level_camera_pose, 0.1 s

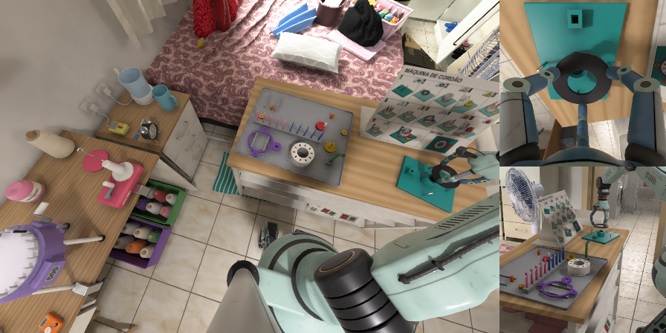R 775 611 203, -1 100 0, 88 1 48, 80, tips 0 -47 147, 42 24 147, -42 24 147. Base. Camera 704, 0 93 36, 100 0 0
R694653301499600500588501548080t500500500i500500500m500500500 B500500500

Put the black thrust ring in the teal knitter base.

R694655301500600500588500548065t500505499i491495499m508496499
